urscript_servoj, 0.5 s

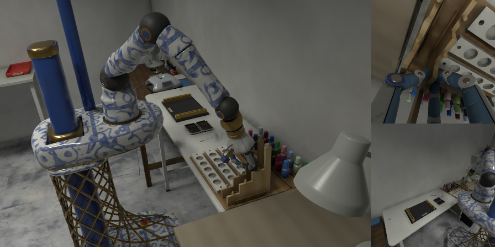R joints 64 47 13 98 11 25 -155, 420 -392 111, 30 0 -95, 0 100 0, 3, tips 0 -13 146, 6 6 144, -6 6 144. Torso joints 580. Base. Camera -36 -1220 778, 25 85 -46, 94 -32 -9
servoj([1.1173, 0.8285, 0.2330, 1.7185, 0.1936, 0.4424, -2.7088])
rq_move(249)
set_thumb([0.000, -0.013, 0.146])
set_index([0.006, 0.006, 0.144])
set_middle([-0.006, 0.006, 0.144])
set_torso([0.580])
set_base([0.000, 0.000, 0.0000])

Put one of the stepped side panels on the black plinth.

servoj([1.0844, 0.6964, 0.2395, 1.8013, 0.1965, 0.4783, -2.6477])
rq_move(200)
set_thumb([0.000, 0.016, 0.126])
set_index([-0.024, -0.014, 0.115])
set_middle([0.023, -0.013, 0.116])
